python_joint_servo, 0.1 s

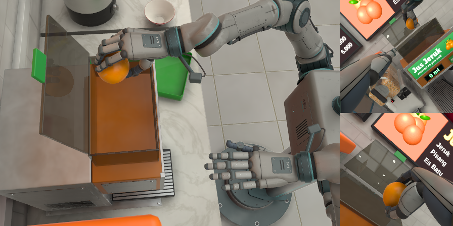R joints 147 4 54 50 -62 -48 55, 701 17 602, 66 10 -75, 74 12 66, 62, tips 15 9 122, 22 85 123, 4 87 123, -12 83 119, -28 83 106. L joints 150 73 94 123 -57 -109 85, 412 220 504, 47 0 -88, -88 0 -47, 27, tips 56 -103 74, 27 -140 92, 4 -150 97, -17 -141 92, -40 -120 81. Torso joints 835. Camera 601 395 1252, -4 -39 -92, -100 0 4
right.servo_j([2.564, 0.067, 0.934, 0.867, -1.079, -0.837, 0.960])
right.gripper.move(0.062)
right.move_thumb(0.015, 0.009, 0.122)
right.move_index(0.022, 0.085, 0.123)
right.move_middle(0.004, 0.087, 0.123)
right.move_ring(-0.012, 0.083, 0.119)
right.move_little(-0.028, 0.083, 0.106)
left.servo_j([2.614, 1.266, 1.638, 2.140, -0.989, -1.906, 1.485])
left.gripper.move(0.027)
left.move_thumb(0.056, -0.103, 0.074)
left.move_index(0.027, -0.140, 0.092)
left.move_middle(0.004, -0.150, 0.097)
left.move_ring(-0.017, -0.141, 0.092)
left.move_little(-0.040, -0.120, 0.081)
torso.move(0.835)

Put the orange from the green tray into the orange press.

right.servo_j([2.544, 0.085, 0.971, 0.884, -1.099, -0.873, 0.967])
right.gripper.move(0.047)
right.move_thumb(0.014, 0.025, 0.120)
right.move_index(0.021, 0.076, 0.123)
right.move_middle(0.005, 0.080, 0.122)
right.move_ring(-0.013, 0.080, 0.120)
left.servo_j([2.613, 1.266, 1.638, 2.141, -0.990, -1.905, 1.487])
left.gripper.move(0.026)
left.move_thumb(0.056, -0.103, 0.075)
left.move_ring(-0.018, -0.142, 0.092)
